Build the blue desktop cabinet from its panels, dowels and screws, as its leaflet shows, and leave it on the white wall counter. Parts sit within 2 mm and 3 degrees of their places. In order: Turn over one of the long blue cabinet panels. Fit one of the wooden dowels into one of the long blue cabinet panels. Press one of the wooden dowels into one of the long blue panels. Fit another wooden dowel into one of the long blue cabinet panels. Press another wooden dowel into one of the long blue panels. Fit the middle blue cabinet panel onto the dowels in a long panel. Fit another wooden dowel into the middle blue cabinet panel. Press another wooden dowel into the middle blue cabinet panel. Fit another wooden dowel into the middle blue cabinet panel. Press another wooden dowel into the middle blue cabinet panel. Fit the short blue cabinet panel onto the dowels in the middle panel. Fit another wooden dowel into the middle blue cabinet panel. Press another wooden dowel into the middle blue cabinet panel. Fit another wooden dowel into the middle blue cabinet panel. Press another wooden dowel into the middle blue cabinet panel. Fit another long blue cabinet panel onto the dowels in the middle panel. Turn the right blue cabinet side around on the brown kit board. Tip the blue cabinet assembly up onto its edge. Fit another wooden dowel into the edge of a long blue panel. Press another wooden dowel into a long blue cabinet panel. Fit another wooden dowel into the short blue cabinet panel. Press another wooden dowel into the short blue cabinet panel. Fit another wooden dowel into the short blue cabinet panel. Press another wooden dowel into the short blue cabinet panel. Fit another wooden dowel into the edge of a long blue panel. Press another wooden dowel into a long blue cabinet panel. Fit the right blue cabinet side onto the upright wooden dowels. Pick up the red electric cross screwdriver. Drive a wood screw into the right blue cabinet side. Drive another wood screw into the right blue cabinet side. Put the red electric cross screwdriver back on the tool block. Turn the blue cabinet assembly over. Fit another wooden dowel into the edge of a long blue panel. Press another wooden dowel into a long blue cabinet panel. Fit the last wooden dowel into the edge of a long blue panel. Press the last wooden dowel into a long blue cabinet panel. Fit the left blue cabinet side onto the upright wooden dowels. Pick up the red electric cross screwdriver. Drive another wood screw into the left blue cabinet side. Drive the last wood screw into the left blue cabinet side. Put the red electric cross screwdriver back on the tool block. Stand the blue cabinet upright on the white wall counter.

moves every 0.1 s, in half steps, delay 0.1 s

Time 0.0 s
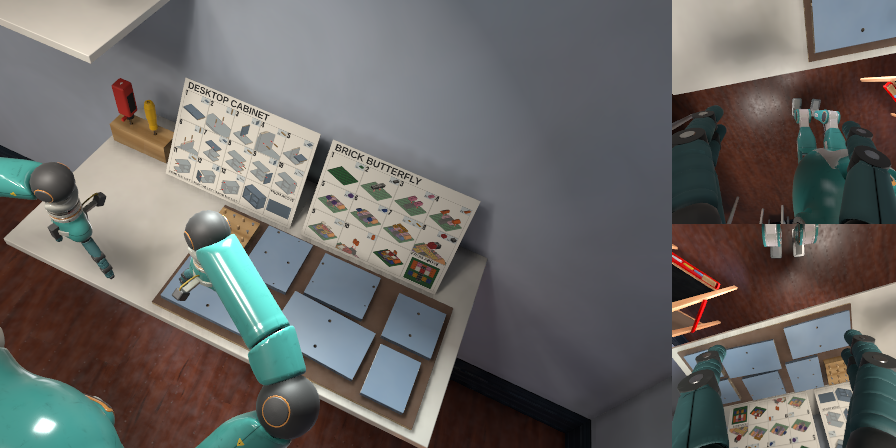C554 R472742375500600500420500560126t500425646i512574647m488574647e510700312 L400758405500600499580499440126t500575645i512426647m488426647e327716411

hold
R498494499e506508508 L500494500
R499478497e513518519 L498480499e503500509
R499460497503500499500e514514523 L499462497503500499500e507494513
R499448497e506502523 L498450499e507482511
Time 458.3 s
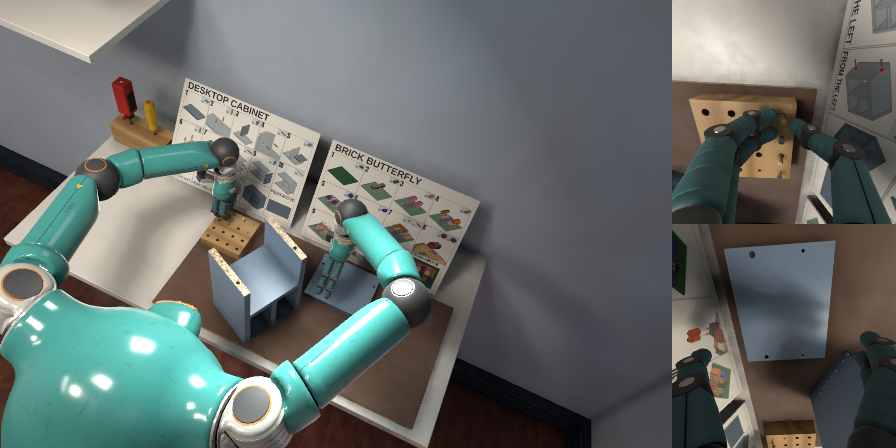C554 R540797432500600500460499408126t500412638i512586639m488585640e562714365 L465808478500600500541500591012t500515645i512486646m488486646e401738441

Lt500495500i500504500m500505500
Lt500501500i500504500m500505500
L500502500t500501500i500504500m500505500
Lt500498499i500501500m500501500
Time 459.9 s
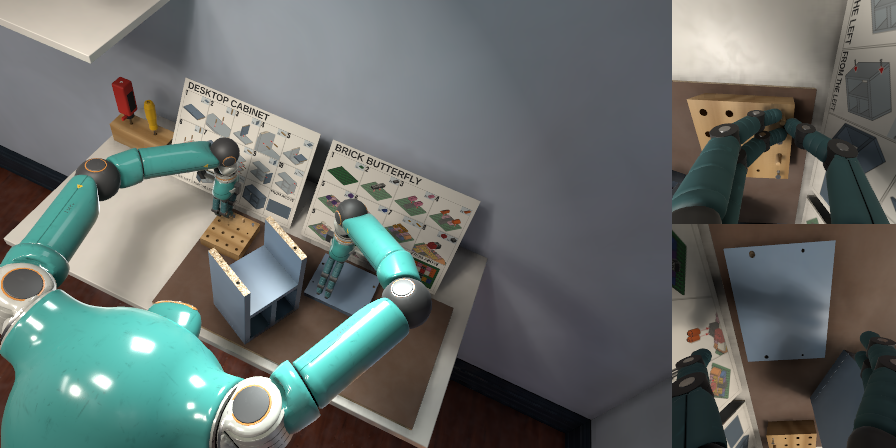C554 R540797432500600500460499408126t500412638i512586639m488585640e562714365 L465808478500600500541500591000t500510645i512490646m488496645e401738441

L500488500t500497499
L500480500t500498499
L500464500i500506498
L500456500t500497499m500501500
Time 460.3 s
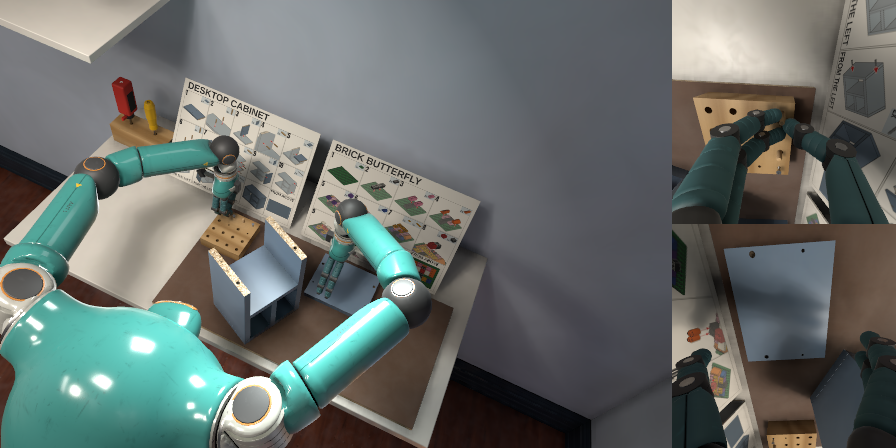C554 R540797432500600500460500408126t500412638i512586639m488585640e562714365 L465805478500600500541500591000t500508645i512490647m488495646e400737441

L500470500
hold
Lm500501499
Lt500496498
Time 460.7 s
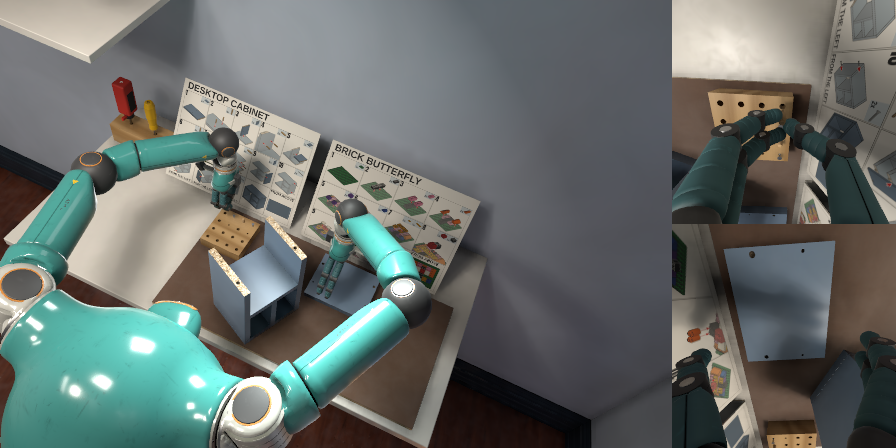C554 R540797432500600500460499408126t500412638i512586639m488585640e562714365 L465799478500600500541500591000t500508645i512490647m488496646e400734441

Li500506498
hold
L503490490499496502500m500501500
L507476471499488502500
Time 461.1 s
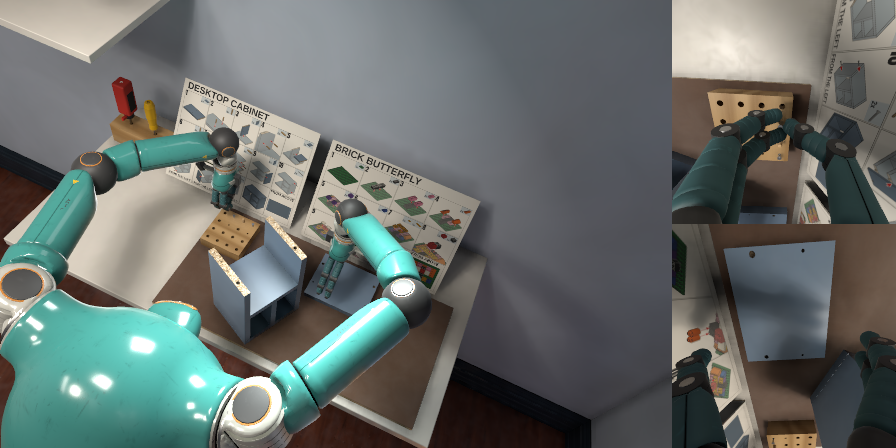C554 R540797432500600500460499408126t500412638i512586639m488585640e562714365 L465799478500600500541500591000t500507645i512490647m488496645e400734441

L512458447500480500500
L516446428500472500500i500507497
L519436418500468500500
L520434414498468499500
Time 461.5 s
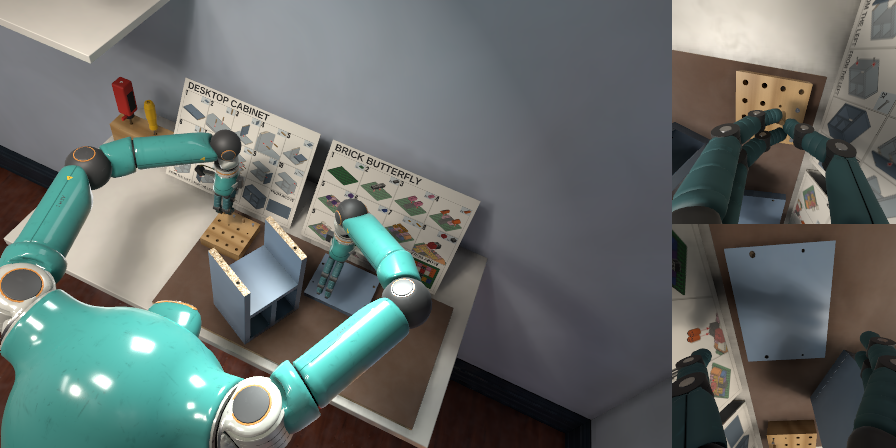C554 R540797432500600500460500408126t500412638i512586639m488585640e562714365 L467791468500600500528500596000t500507645i512490647m488496645e397730442

L520436414498466499500
L520434414498466499500
L520434414496466499500
L521434412496466501500
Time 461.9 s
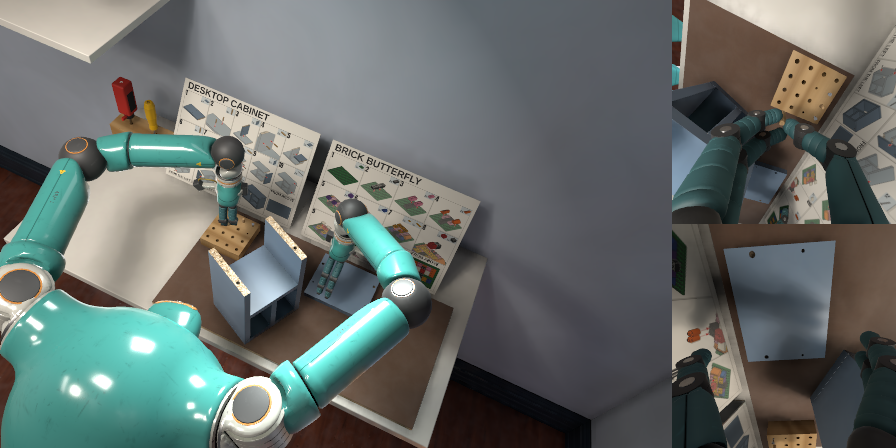C554 R540797432500600500460499408126t500412638i512586639m488585640e562714365 L472776449501600499503501600000t500507645i512490647m488496645e397723442

L520436414497468501500
L520436414498468499500
L519434412498466499500e528452490
L519434412496466499500
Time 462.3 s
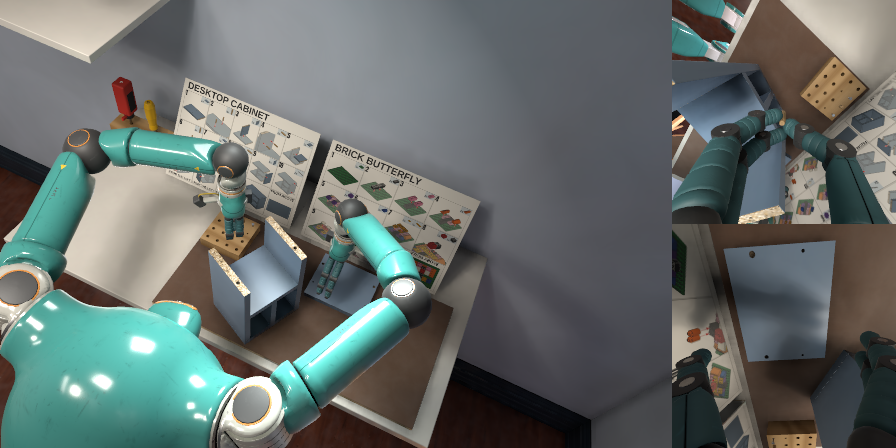C554 R540797432500600500460499408126t500412638i512586639m488585640e562714365 L476762429501600498479502598000t500507645i512490647m488496645e401715441

L520434414496466499500
L520436414498466499500
L520438416497468501500e534428471
L517444424497472501500e529426467
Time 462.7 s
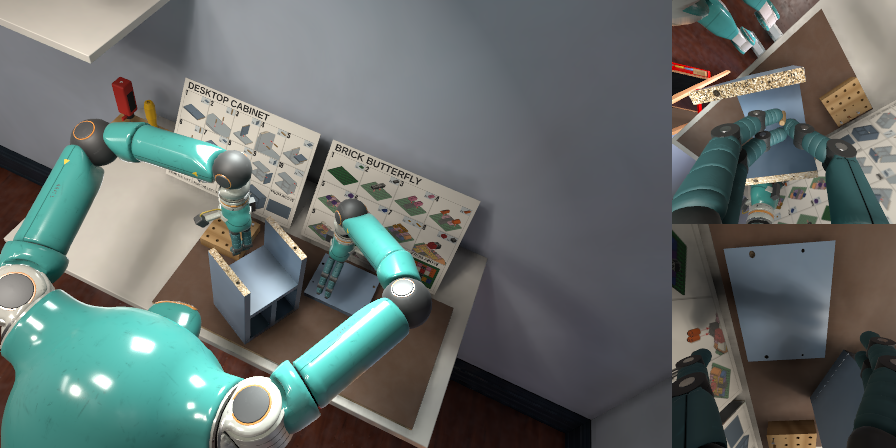C554 R540797432500600500460499408126t500412638i512586639m488585640e562714365 L480748410502600497455503589000t500507645i512490647m488496645e409704437

L515458438498476499500
L510480453498482499500
L506500473498490499500
L504512489498496499500
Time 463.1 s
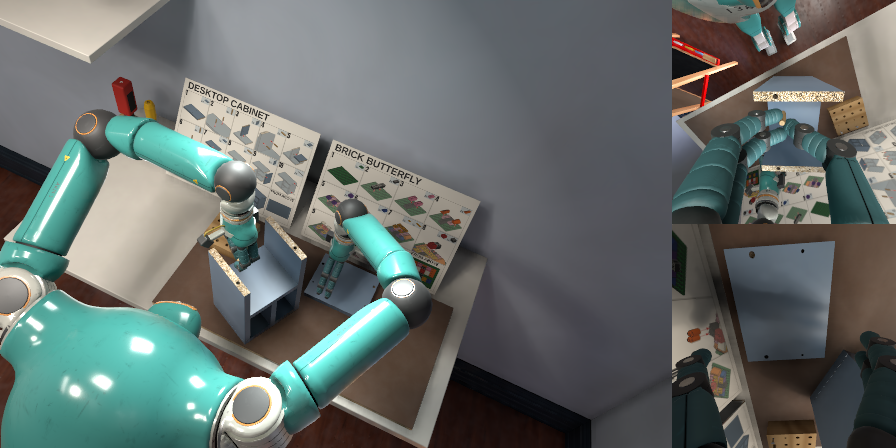C554 R540797432500600500460499408126t500412638i512586639m488585640e562714365 L483739396502600497439504579000t500507645i512490647m488496645e415692431

L501514498
L499508502
L499504502
hold
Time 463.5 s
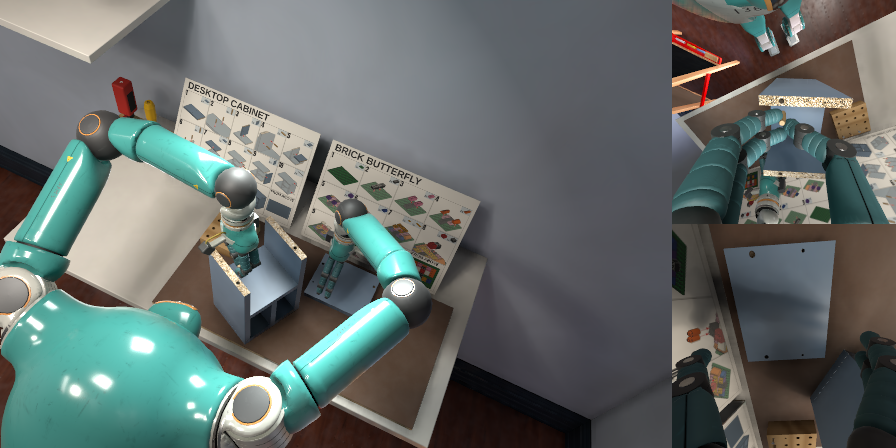C554 R540797432500600500460499408126t500412638i512586639m488585640e562714365 L483741395503600496438505578000t500507645i512490647m488496645e416693431

hold
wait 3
L499508496
L498516493
L497524491t500496499i500508497
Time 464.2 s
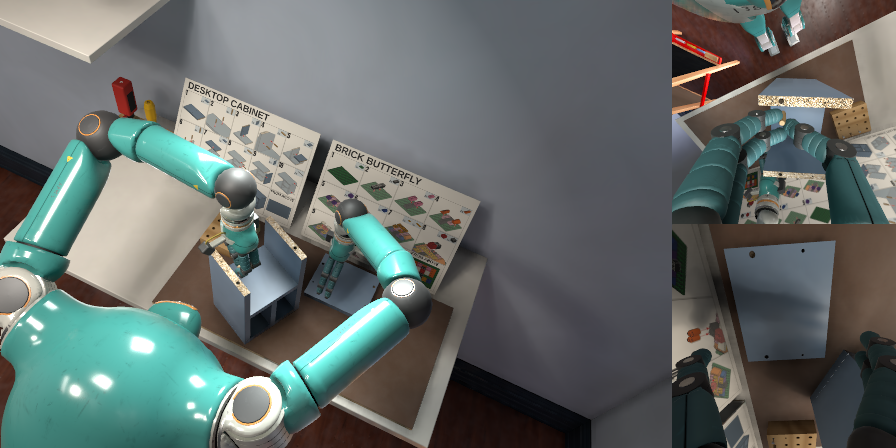C554 R540797432500600500460500408126t500412638i512586639m488585640e562714365 L483742395503600496438505578000t500507645i512490647m488496645e416693432

L497528491502500501500
L500522494
L501510498
L500506500
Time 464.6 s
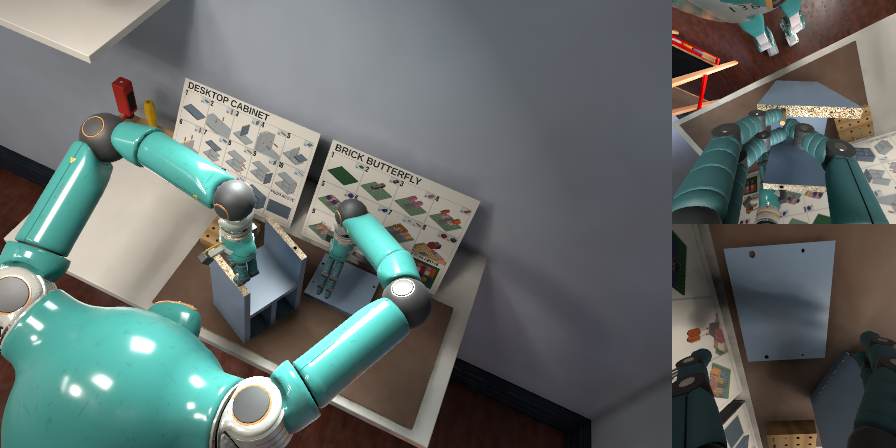C554 R540797432500600500460499408126t500412638i512586639m488585640e562714365 L483747393502600497438504578000t500508645i512491647m488496645e416695432

L500506500
L500508500
L500506500
L500504500
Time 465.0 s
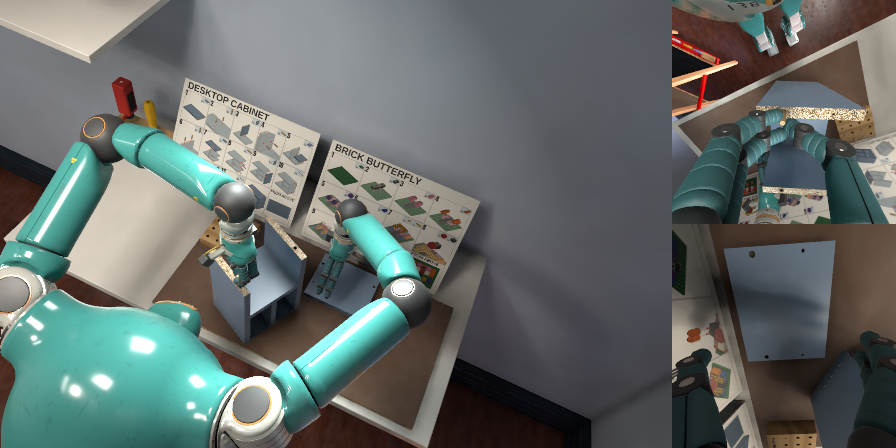C554 R540797432500600500460499408126t500412638i512586639m488585640e562714365 L483749393502600497438504578000t500508645i512491647m488496645e416696432

hold
hold
hold
Lt500497498i500507497
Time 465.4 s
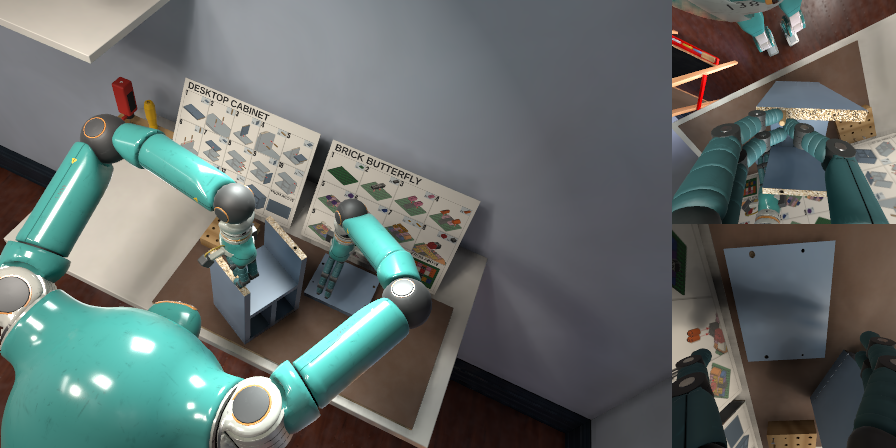C554 R540797432500600500460499408126t500412638i512586639m488585640e562714365 L483749393502600497438504578000t500508645i512491647m488496645e416696432

Lt500499500i500503499
Lt500501500i500499500m500499500
Lt500502500i500498500m500498500
Lt500503500i500497500m500496500
Lt500504500i500496500m500495500
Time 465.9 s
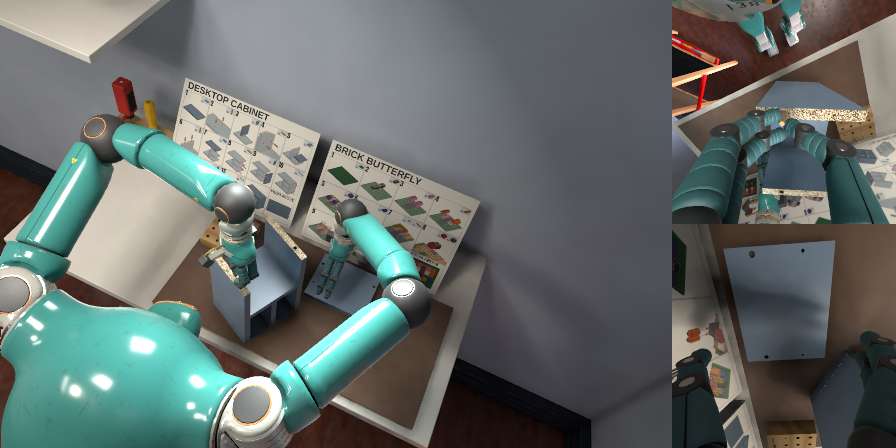C554 R540797432500600500460499408126t500412638i512586639m488585640e562714365 L483749393502600497438504578000t500509645i512489647m488496645e416696432

Lt500505500i500495500m500493501
Lt500504500i500497500m500493501
Lt500503500i500499500
Li500501500m500497501
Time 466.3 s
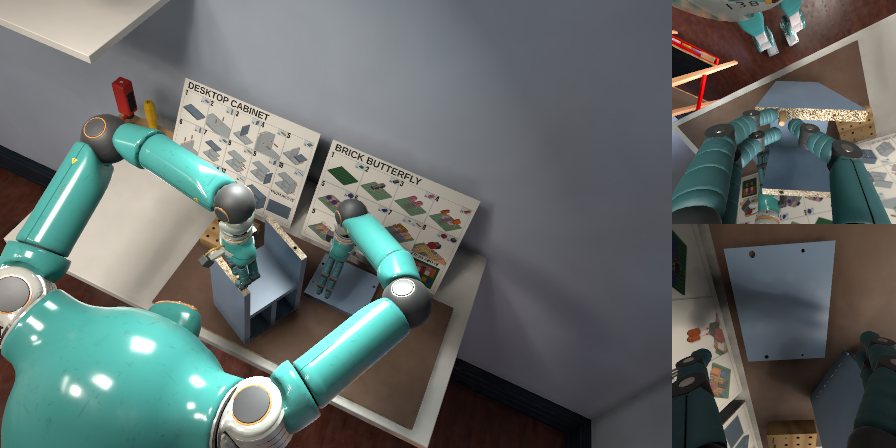C554 R540797432500600500460499408126t500412638i512586639m488585640e562714365 L483749393502600497438504578011t500514645i512485647m488488646e416696432

hold
L500496500
L500492500
L500482500
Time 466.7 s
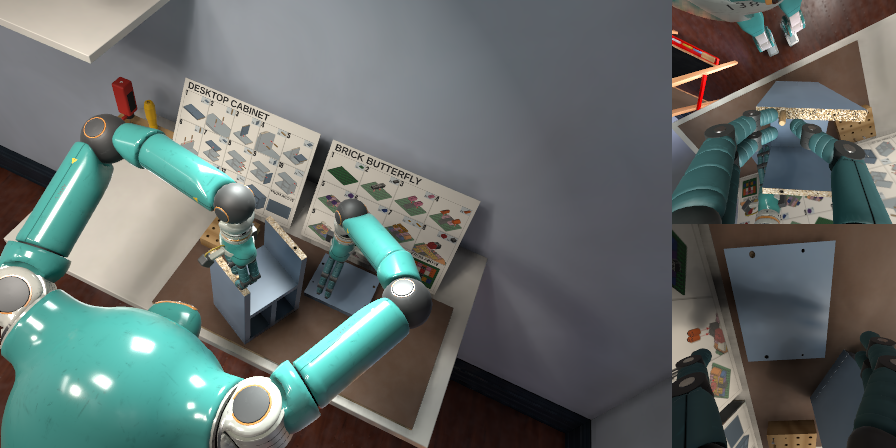C554 R540797432500600500460499408126t500412638i512586639m488585640e562714365 L483749393502600497438504578013t500515645i512485647m488486647e416696432

L500472500
L498476499
L498488499
hold
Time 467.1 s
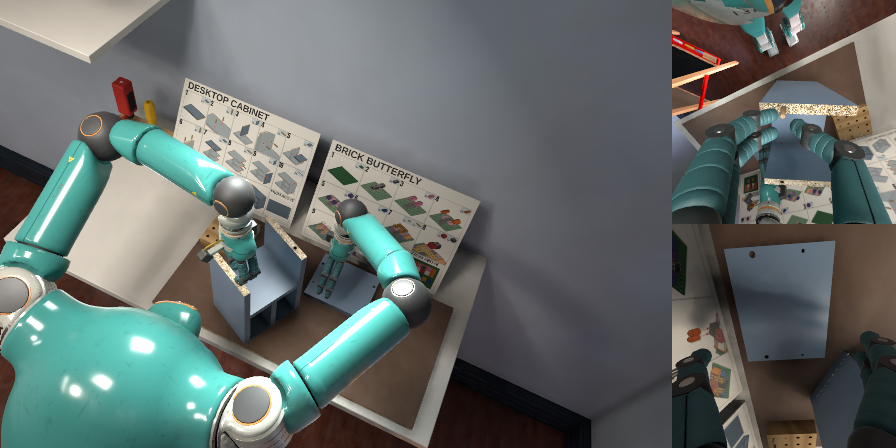C554 R540797432500600500460500408126t500412638i512586639m488585640e562714365 L482744393502600497438504578013t500515645i512486647m488486647e416694432

L501498503
hold
hold
L504500489
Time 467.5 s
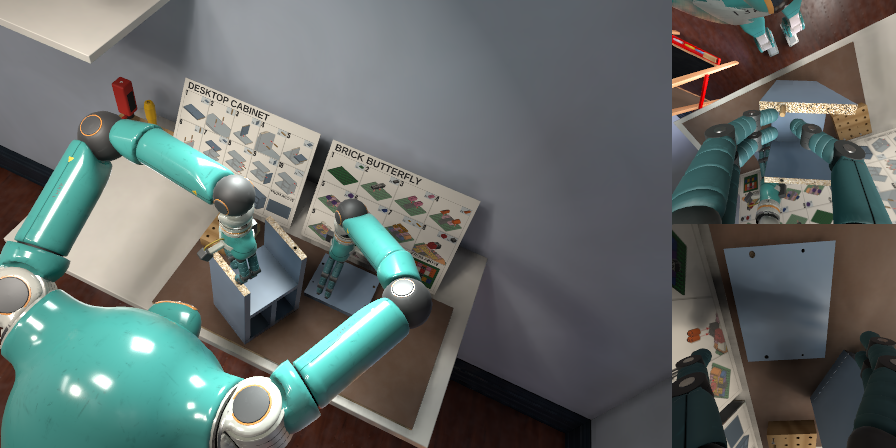C554 R540797432500600500460499408126t500412638i512586639m488585640e562714365 L483744393502600497438504578013t500515645i512486647m488486647e416693431

L508500481498500499500
L510500480499500497500
L509502486
L502504492
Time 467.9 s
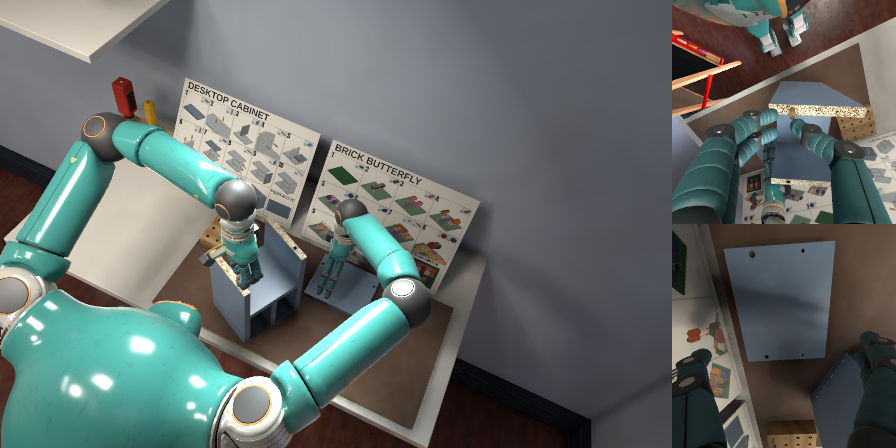C554 R540797432500600500460499408126t500412638i512586639m488585640e562714365 L484744390503600496438505578013t500515645i512486647m488486647e418693431

L501504498
L499506502
L499506502
L500510500
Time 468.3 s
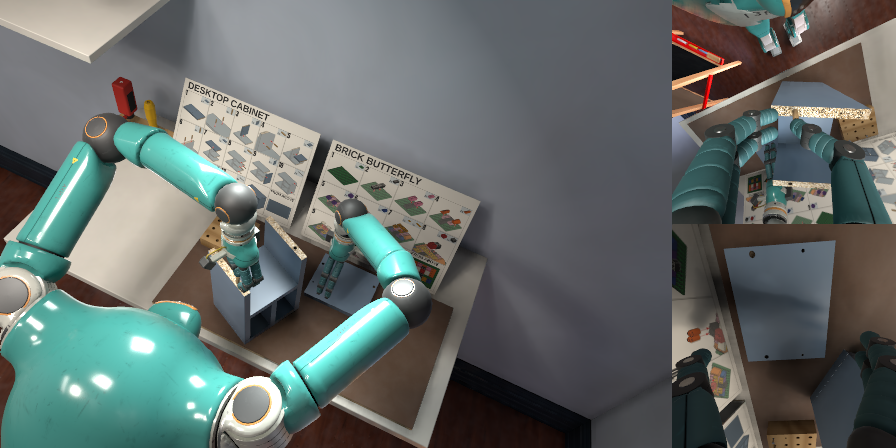C554 R540797432500600500460499408126t500412638i512586639m488585640e562714365 L484745389503600496438505578013t500515645i512486647m488486647e419693430

L500512500
L500514500
L500518500
L500522500t500501501
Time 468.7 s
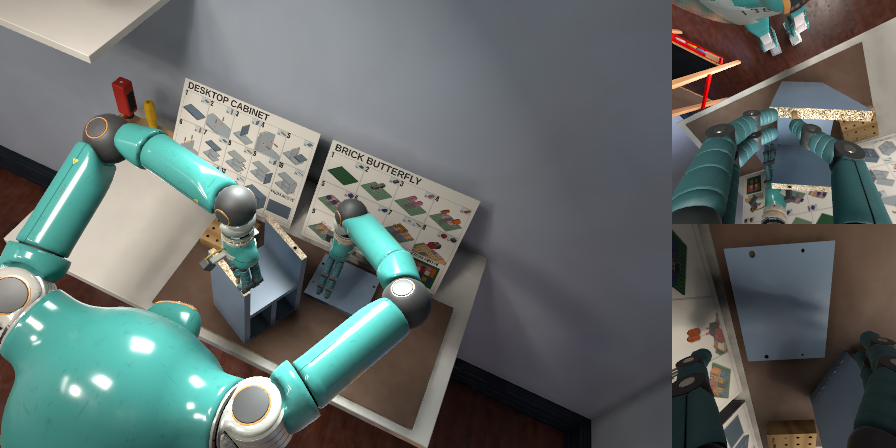C554 R540797432500600500460500408126t500412638i512586639m488585640e562714365 L484746389503600497438505578012t500514645i512486647m488486647e418694431

L500524500
L501526498t500503502
L503528499
L503532499t500504503
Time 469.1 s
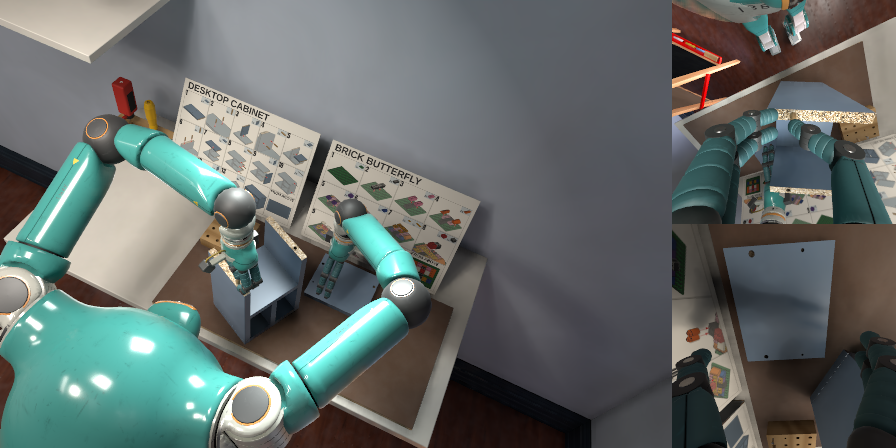C554 R540797432500600500460499408126t500412638i512586639m488585640e562714365 L484748390504600497438505578010t500513644i512486647m488486647e418695431

L503536499t500505504
L503538499t500506504
L503540499t500508505
hold
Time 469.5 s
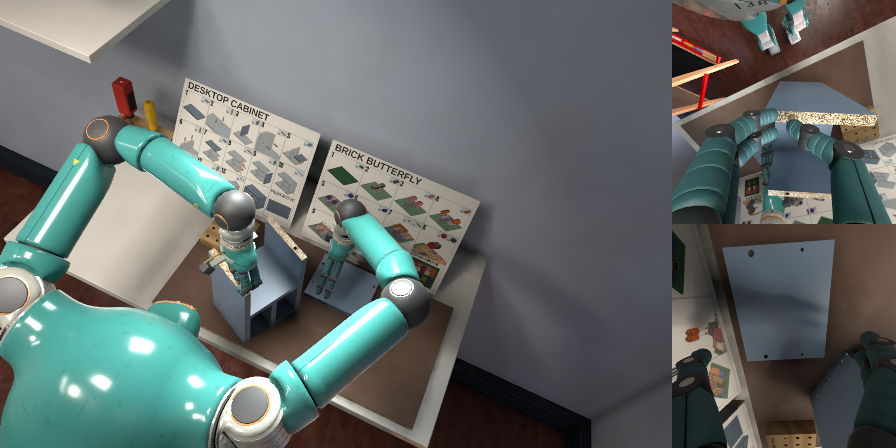C554 R540797432500600499460499408126t500412638i512586639m488585640e562714365 L484750390503600498438504578009t500511643i512486647m488486647e418696431

Lt500510506
Lt500512507
Lt500513507
Lt500514507
L503536497t500514507
L503538497t500515507
hold
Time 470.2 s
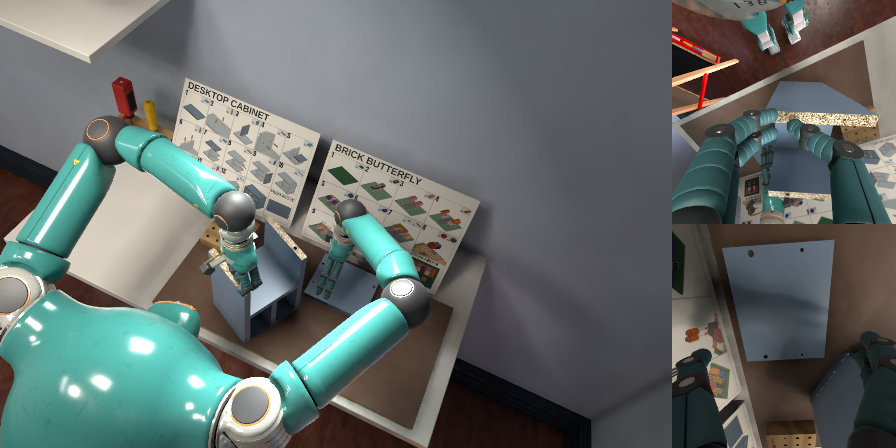C554 R540797432500600499460499408126t500412638i512586639m488585640e562714365 L484750390504600498438504578010t500512644i512486647m488486647e419696431

L503532499t500516506
L501496504496502501500t500516506
L497462518497506501500t500516506
L494476553499518497500t500505502
L492516581501532498500t500492497
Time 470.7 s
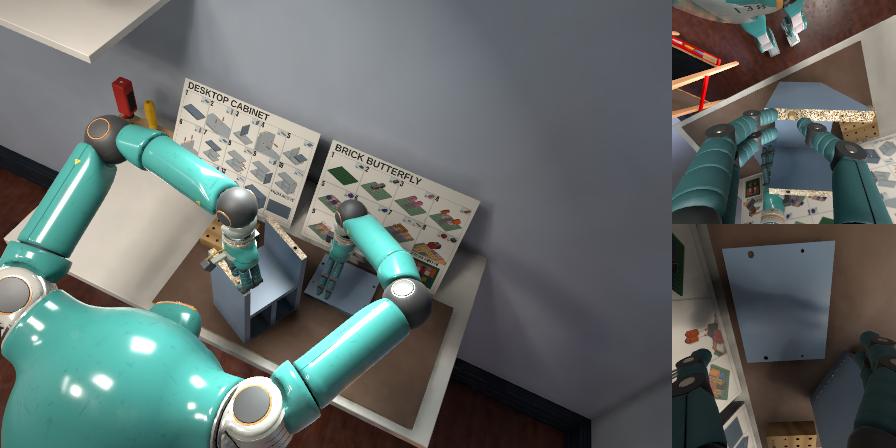C554 R540797432500600499460499409126t500412638i512586639m488585640e562714365 L484747391502600497439504579023t500526650i512486647m488486647e418695431

L491550596500536500500t500489496
L495560597501536503500t500491496
L496562595501536503500
L494560592502536501500
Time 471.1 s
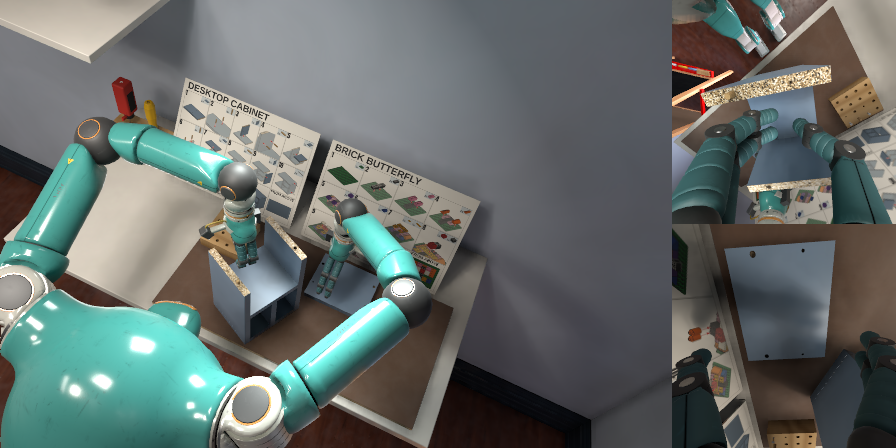C554 R540797433500600500460500408126t500412638i512586639m488585640e562714365 L482754410502600496461504592015t500517647i512486647m488486647e411704437

L492562594503536499500
L494562594502536501500
L494562592502536501500
L495562591502538501500
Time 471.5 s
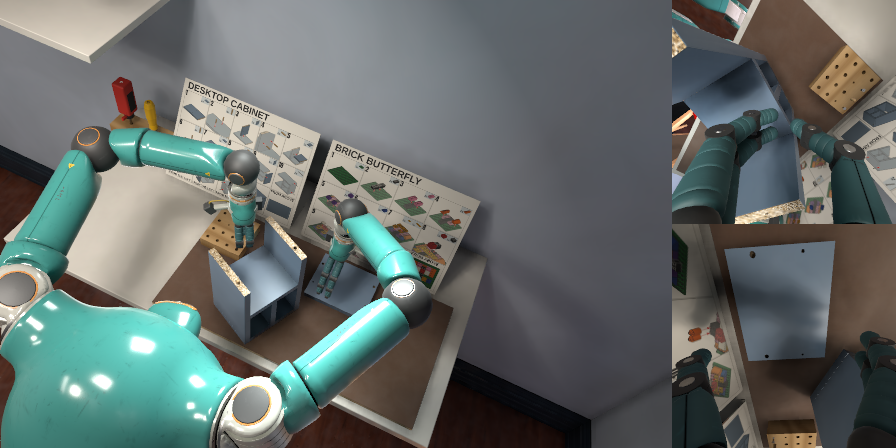C554 R540797432500600500460500408126t500412638i512586639m488585640e562714365 L481767431501600497487503599013t500516645i512486647m488486647e406713440

L494562592503538499500
L494562592503536499500
L494562592504536501500
L495560591504536501500
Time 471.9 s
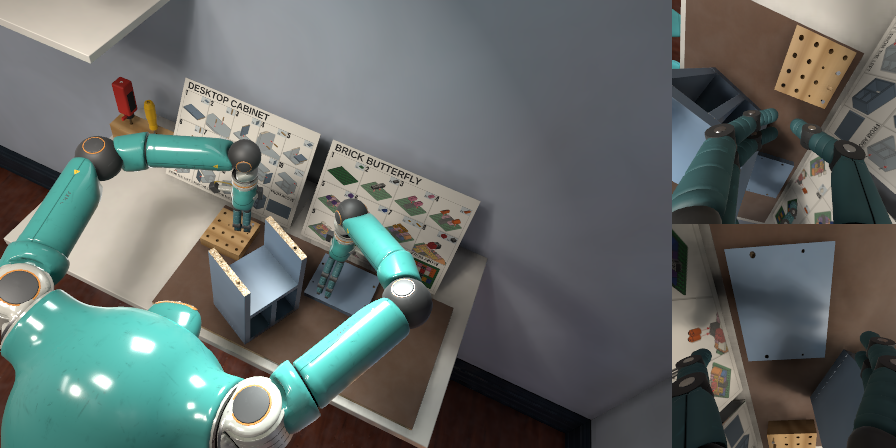C554 R540797432500600500460500408126t500412638i512586639m488585640e562714365 L480780451501600498514502599013t500516645i512486647m488486647e406722441

L496560580503534499500
L496558568503528499500
L497552543502518501500
L498546520500508500500
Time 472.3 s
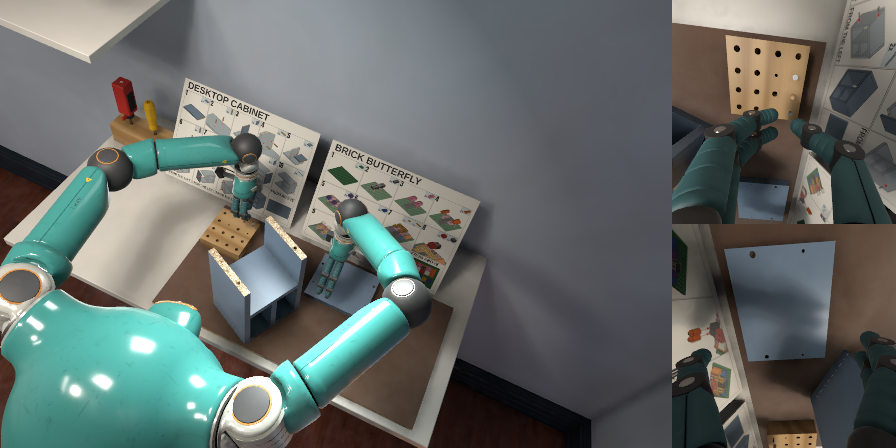C554 R540797432500600500460500408126t500412638i512586639m488585640e562714365 L479793470500600500538500593013t500516645i512486647m488486647e410729440

L500534506
L502522501
L501512498
L500506500
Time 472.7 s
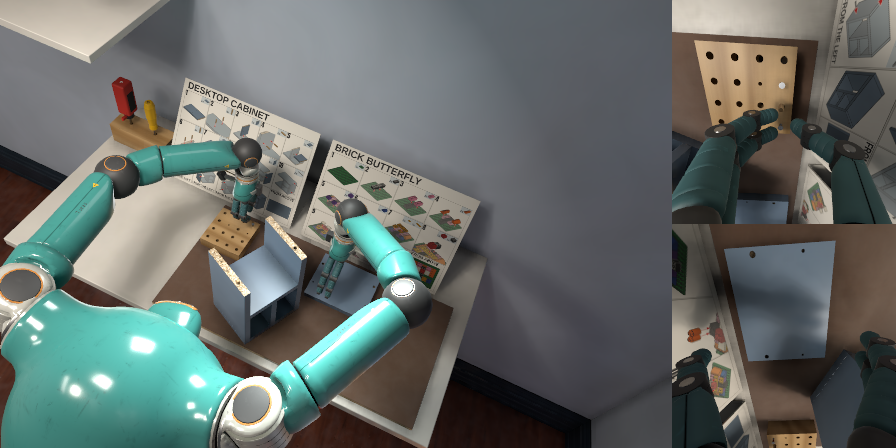C554 R540797432500600500460500408126t500412638i512586639m488585640e562714365 L479800472500600500541500591013t500516645i512486647m488486647e412733439

L500502500
L500502500
hold
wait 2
L501508498
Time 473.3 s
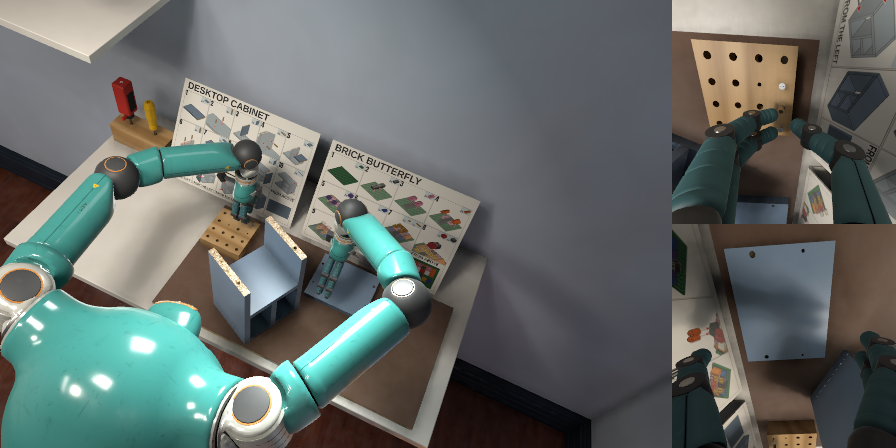C554 R540797432500600500460500408126t500412638i512586639m488585640e562714365 L479801472500600500541500591013t500516645i512486647m488486647e412733439

L499516497
L499522497502502501500
L498522499
L498520499
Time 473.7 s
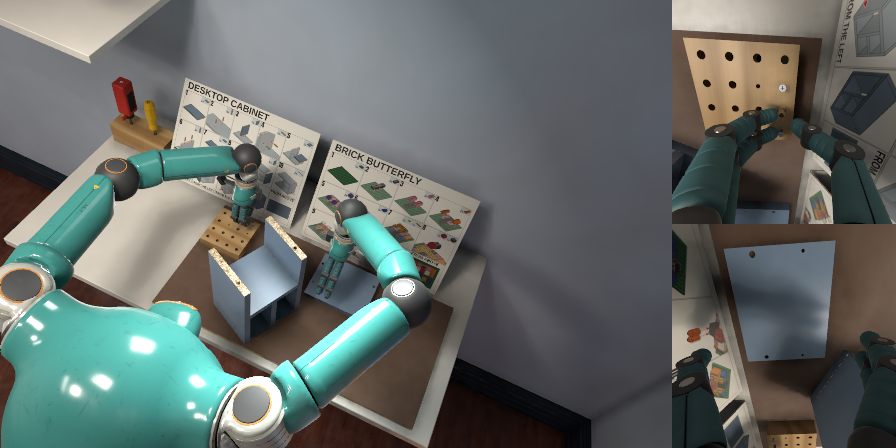C554 R540797432500600500460500408126t500412638i512586639m488585640e562714365 L479804472500600501542499591013t500516645i512486647m488486647e412735439

L500516500
L500510500
L500506500
hold
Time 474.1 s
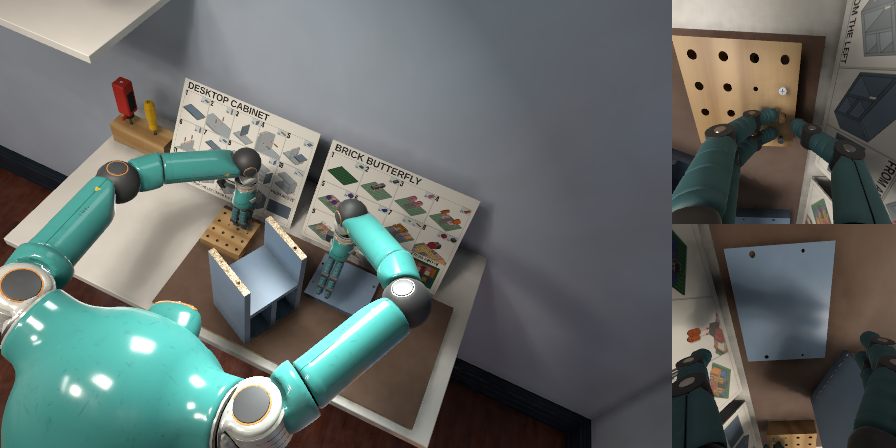C554 R540797432500600500460500408126t500412638i512586639m488585640e562714365 L479807472500600501542499591013t500516645i512486647m488486647e412736439

hold
Lt500496500i500504500m500504500
Lt500495500i500505500m500505500
Lt500495500i500505500m500505500
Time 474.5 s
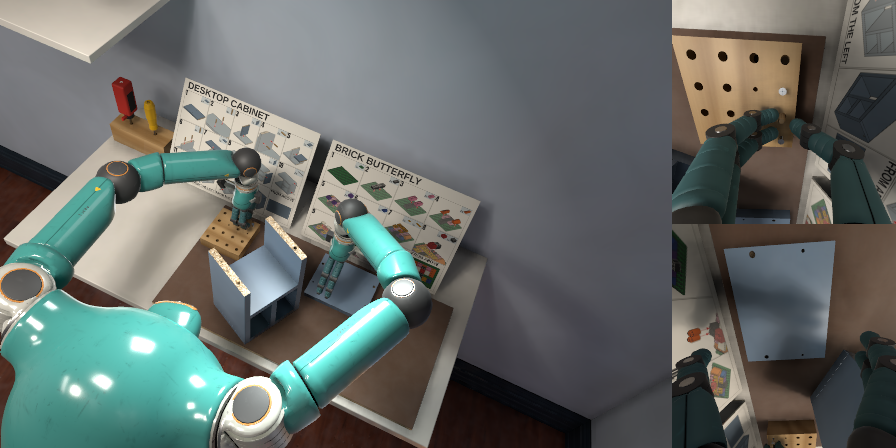C554 R540797432500600500460500408126t500412638i512586639m488585640e562714365 L479807472500600501542499591010t500514645i512487647m488487647e412737439

Lt500495500i500505500m500505500
Lt500495500i500505500m500505500
Lt500499500i500501500m500501500
Lt500496498i500504498m500502499
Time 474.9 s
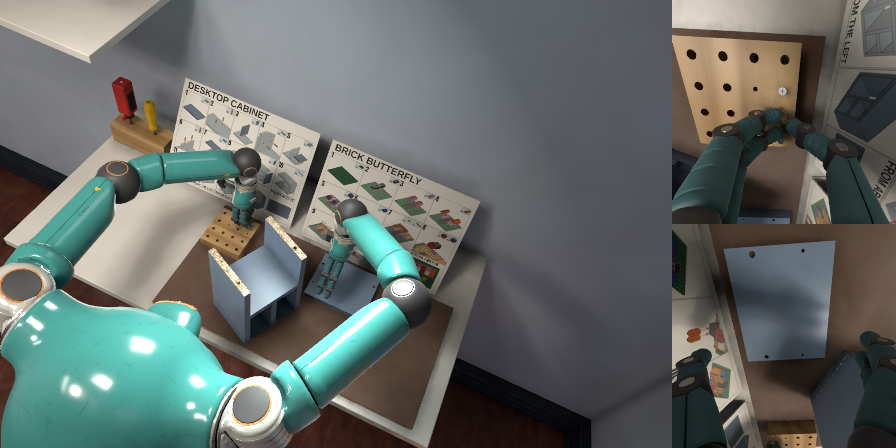C554 R540797432500600500460500408126t500412638i512586639m488585640e562714365 L479807472500600501542499591001t500510646i512490648m488493647e412736439

Lt500495497i500505497m500503498
Lt500494497i500506497
Lt500494498i500507498m500504499
hold
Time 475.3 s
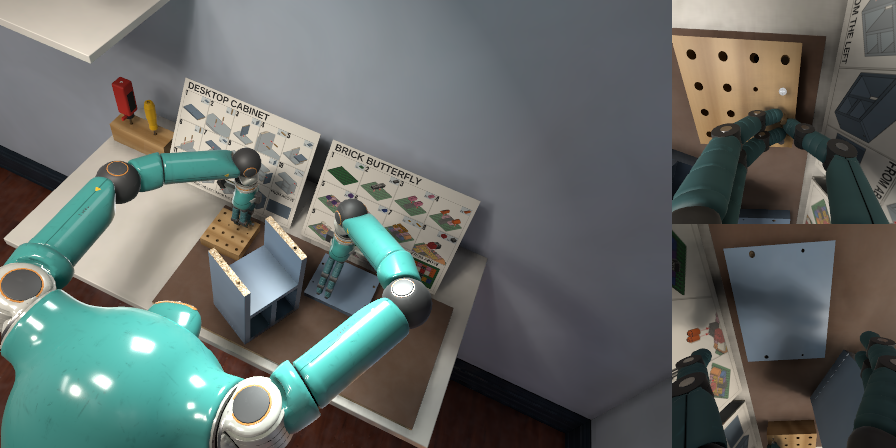C554 R540797432500600500460499408126t500412638i512586639m488585640e562714365 L479807472500600501542499591000t500508645i512491647m488496645e412737439

hold
hold
hold
L500500500
L500498500
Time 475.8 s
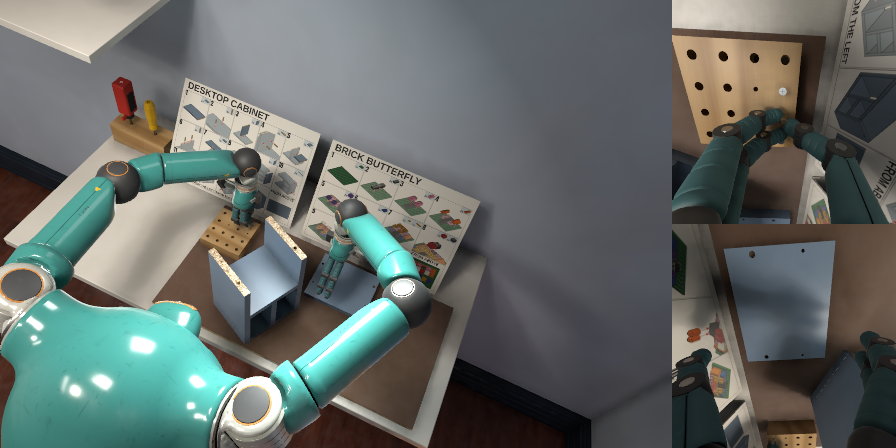C554 R540797432500600500460500408126t500412638i512586639m488585640e562714365 L479807472500600501542499591000t500508645i512491647m488497645e412737439

L500496500
L500488500
L500478500
L500464500i500508497
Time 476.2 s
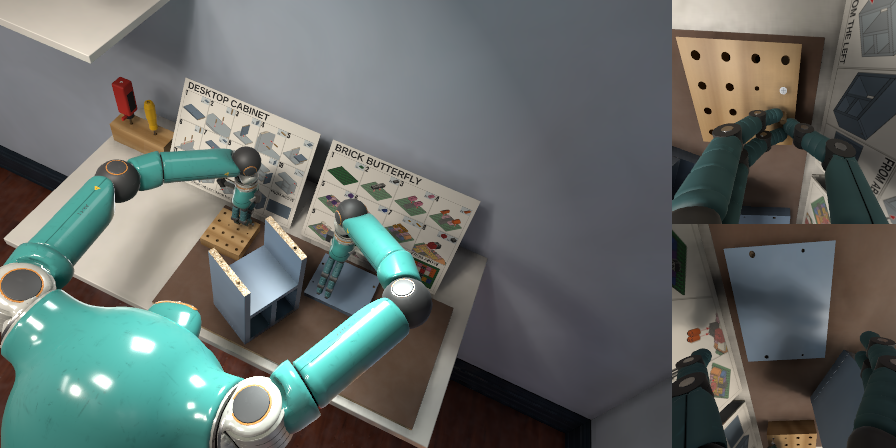C554 R540797432500600500460499408126t500412638i512586639m488585640e562714365 L479806472500600501542499591000t500508645i512491647m488497645e412736439

L500458500
L500470500
Lt500497499i500507497m500500499
Lt500499499i500506497m500499500
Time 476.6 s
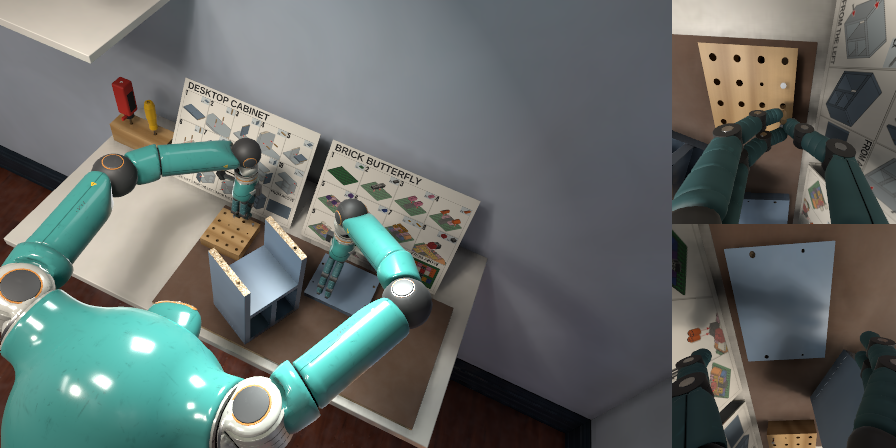C554 R540797432500600500460500408126t500412638i512586639m488585640e562714365 L479799472500600501542499591000t500508645i512491647m488497645e411732439

Lm500498500
Li500505498
Lt500497499
L509492497498496499500
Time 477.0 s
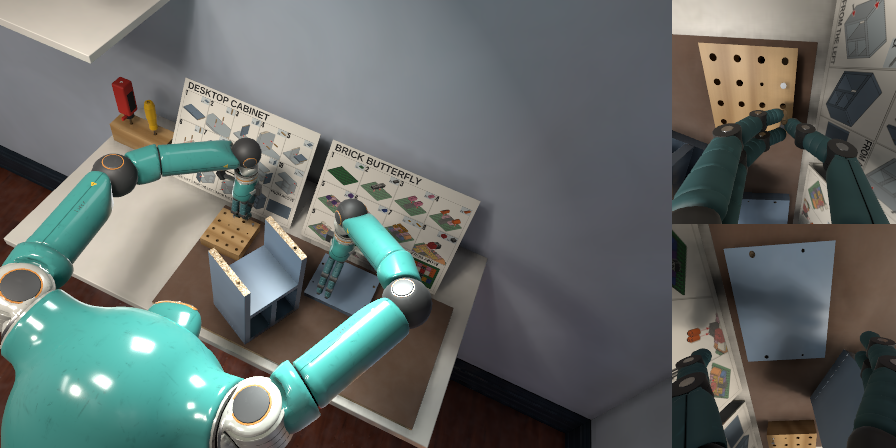C554 R540797432500600500460499408126t500412638i512586639m488585640e562714365 L479799472500600501542499591000t500509645i512491647m488495645e411732439

L528476492498488499500
L549454484498480499500
L568438477498472499500
L578430472497468501500
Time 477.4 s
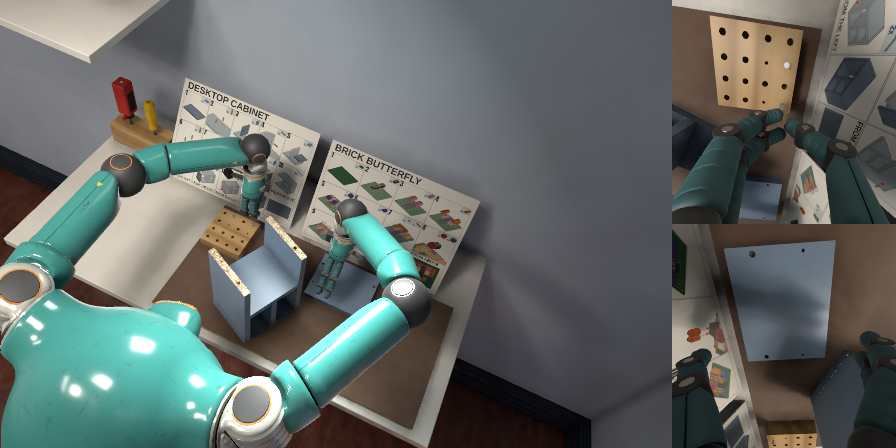C554 R540797432500600500460500408126t500412638i512586639m488585640e562714365 L488790469501600499528501596000t500509645i512491647m488495645e421728437

L578428470497466501500
L567426460500464500500
L547424443500462500500
L530424430498460499500
